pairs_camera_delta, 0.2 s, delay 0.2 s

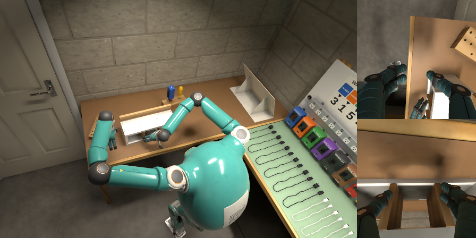R -174 117 1414, -38 9 92, -87 30 -39, 99, tips 0 -59 146, 12 57 147, -12 57 147. L -385 140 1206, -13 63 77, -38 -74 55, 40, tips 0 29 145, 12 -28 147, -12 -28 147. Base. Camera 1234, 12 -63 -77

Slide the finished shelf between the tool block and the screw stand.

R: position x=-22 y=-22 z=+14 rotation rx=+0.1 ry=-0.2 rz=+0.0 grip=-1 thumb thumb_x=+0 thumb_y=+2 thumb_z=+0 index index_x=+0 index_y=-1 index_z=+0 middle middle_x=+0 middle_y=+0 middle_z=+0 | L: position x=+0 y=+0 z=+1 grip=-1 thumb thumb_x=+0 thumb_y=+0 thumb_z=+0 index index_x=+0 index_y=+0 index_z=+0 middle middle_x=+0 middle_y=+0 middle_z=+0 | base forward=+0 left=+0 turn_left=+0.0
